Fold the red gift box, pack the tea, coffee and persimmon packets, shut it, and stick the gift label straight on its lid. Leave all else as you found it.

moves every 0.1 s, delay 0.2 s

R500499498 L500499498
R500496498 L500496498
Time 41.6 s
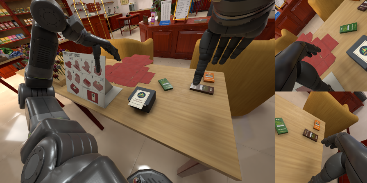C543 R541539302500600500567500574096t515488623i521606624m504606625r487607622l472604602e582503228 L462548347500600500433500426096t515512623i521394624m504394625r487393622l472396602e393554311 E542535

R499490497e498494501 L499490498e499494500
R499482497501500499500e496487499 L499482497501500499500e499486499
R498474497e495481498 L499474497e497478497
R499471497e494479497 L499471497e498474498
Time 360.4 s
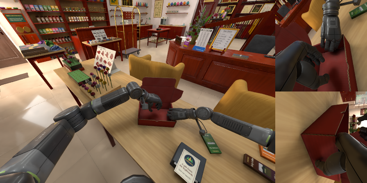C540 R565645348498578563400504491003t515538624i520558625m504556624r488554621l473555609e628578261 L530619343513599504405514471031t515476624i521430625m504430625r487430622l472428609e430589305 E502538

Rt500503499i500498499m500499499r500499500 L503531515500514506500
Rt500499500i500501500m500501500r500501500l500501500 L505542521499518507500
Rt500499500i500502500m500501500r500502500l500502500 L505541521499519507500
Rt500499500i500502500m500502500r500503500l500503500 L504538518499517506500
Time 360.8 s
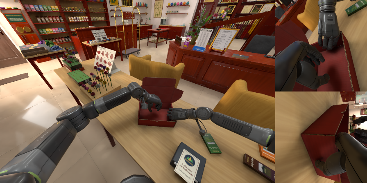C540 R565645348498578563400504491004t515537624i520558626m504556624r487554621l473555609e628578261 L530625346510600503403510480031t515476624i521430625m504430625r487430622l472428609e434589306 E502538

R499497499499500500500t500498500i500502500m500503500r500503500l500503500 L503534514500514505500
R499491499493502502500t500492500i500506500m500509501r500509500l500508500 L501527508501508503500
R499483499486504505500t500486500i500512500m500514501r500515500l499514501 L499520502
R498479500482506506500t500485500i501513500m500515501r500512500 L498514499
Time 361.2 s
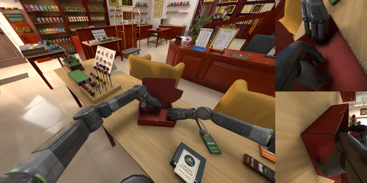C540 R564644348498578563400504491010t515535624i520561626m504559624r487557621l473558609e628578261 L532640353501600499400501502031t515476624i521430625m504430625r487430622l472428609e449590306 E502538

R498478500481506506500m500509501r500511500l500511500 L498513499
R499479500481506506500l500508499 L499508500500500500500
R500479500481506507500
R500480500481506507500e495492512
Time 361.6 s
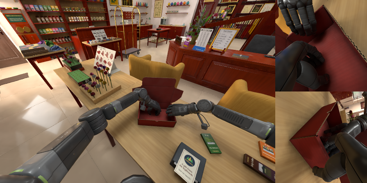C540 R564638347495589545400496498039t515520624i521574626m504574625r487571621l472572610e627575264 L532647354501600500400501505032t515476624i521430625m504430625r487430622l472428609e453592305 E502538

R499480501481506506500e494491513 Lt500497500m500501500
R499480501482505506500e494492512 Lt500493499i500502500m500502500
R501481501483506506500 Lt500491499i500503500
R509481501487511505500
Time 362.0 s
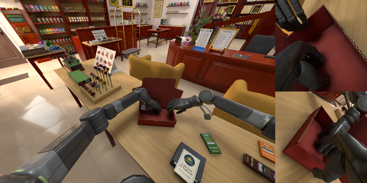C540 R564631347489597522401487508042t515519624i521575626m504575626r487575621l472578609e625573269 L532647355500600500400500505032t516477624i521431625m504431625r487430622l472428609e454592305 E502538

R518480501491516502500
R525480501495519500500 Lt500497500m500499500
R527482502498520499500 Lt500499500i500501500
R528483503500520499500
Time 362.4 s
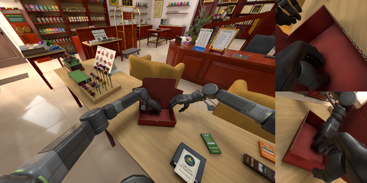C540 R568624346484599506405483525042t515518624i521575626m504575626r487575621l472578609e625570270 L533647355500600500400500506026t516473624i521431625m504432625r487430622l472428609e454592305 E502538

R528484504500520498500 Lt500501500m500499500
R527486508500520499500 Li500499500
R525489513500521499500 Lt499501500
R524492518500521499500e503491495 Lt499502500
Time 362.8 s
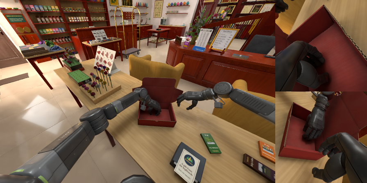C540 R579617348487599507415485550042t515518624i521575626m504575626r487575621l472578609e630566262 L532647355500600500400500505027t516473624i521432625m504431625r487430622l472428609e454592305 E502538

R524493521500520499500
R524494523500520500500
R522495521500519500500 Lt500501500
R514496514500513500500
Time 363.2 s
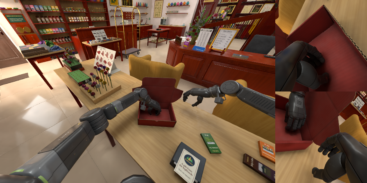C540 R589614354490599510432486572042t515518624i521575626m504575626r487575621l472578609e631562260 L533647355501600500400501505027t516473623i521432625m504431625r487430622l472428609e454592305 E502538

Lt500500501i500500501
Lt500498500i500501500
hold
Lt500499500
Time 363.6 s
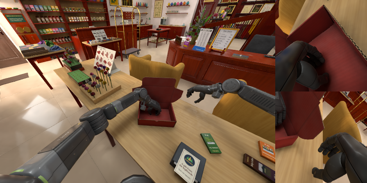C540 R595613360492599511446486583042t515518624i521575626m504575626r487575621l472578609e631562261 L532647355501600500400501505027t516474623i521432625m504431625r487430622l472428609e454592305 E502538

R493500510500502499500t500497501i500503500m500503500r500503500l500502500 Lt499500500i500500501
R481500528500504499500 Lt499501500
R469500527500505500500t500498500i500502500 Li500499500
R464500505
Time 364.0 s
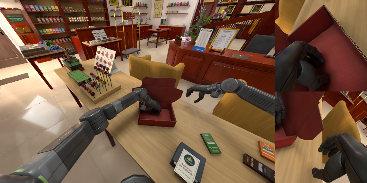C540 R594613363493599512447486584045t515517625i521577626m504577626r487577621l472579609e630562262 L532647355501600500400501505027t516474624i521432625m504431625r487430622l472428609e453592306 E502538

R471500477503503501500 Lt500501501
R482501462508505503500e519494464 Lt499501500
R489503461511508505500e520498458 Lt500498500i500501500m500501500
R488504469513509507500
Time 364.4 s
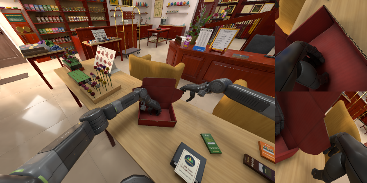C540 R583613363493599514452484586047t515516624i521578626m504578626r487578621l472580609e628562266 L533647354501600500400501506027t516473623i521431625m504430625r487430622l472428609e454592305 E502538

R483505477513509507500
R481504483513509506500e505518480 Lt500498500
R480504487513509505500i501499500e503525483 Lt500499500
R480505491514509504500e499532488
